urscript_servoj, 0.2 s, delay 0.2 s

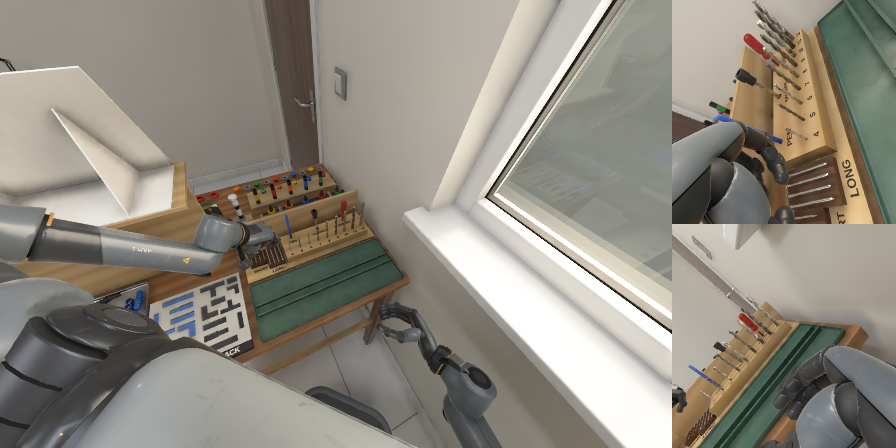R joints -22 29 -31 99 -59 30 155, 364 -19 57, -9 98 -17, 99 6 -16, 30, tips 17 23 123, 26 70 125, 6 70 124, -15 70 121. L joints 17 106 -67 127 8 -25 69, 429 384 87, 2 25 -97, -94 33 6, 9, tips 17 -29 107, 26 -64 109, 6 -44 75, -13 -40 66. Torso joints 697. Base. Head 20 48. Camera 124 27 666, 63 23 -74, 34 -94 0
servoj([-0.3830, 0.5123, -0.5456, 1.7265, -1.0304, 0.5172, 2.6997]) # right
rq_move(175) # right
set_thumb([0.017, 0.023, 0.123]) # right
set_index([0.026, 0.070, 0.125]) # right
set_middle([0.006, 0.070, 0.124]) # right
set_ring([-0.015, 0.070, 0.121]) # right
servoj([0.3001, 1.8431, -1.1716, 2.2215, 0.1327, -0.4369, 1.2089]) # left
rq_move(231) # left
set_thumb([0.017, -0.029, 0.107]) # left
set_index([0.026, -0.064, 0.109]) # left
set_middle([0.006, -0.044, 0.075]) # left
set_ring([-0.013, -0.040, 0.066]) # left
set_torso([0.697])
set_base([0.000, 0.000, 0.0000])
set_head([0.3522, 0.8384])

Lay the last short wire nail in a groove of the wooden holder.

servoj([-0.3826, 0.5126, -0.5462, 1.7270, -1.0314, 0.5156, 2.7009]) # right
rq_move(173) # right
set_thumb([0.017, 0.023, 0.124]) # right
set_middle([0.006, 0.070, 0.125]) # right
servoj([0.2192, 1.9868, -1.1504, 2.3743, -0.1985, -0.6086, 1.5817]) # left
set_thumb([0.017, -0.028, 0.107]) # left
set_index([0.025, -0.064, 0.109]) # left
set_ring([-0.013, -0.040, 0.067]) # left
set_base([0.000, 0.000, -0.0002])
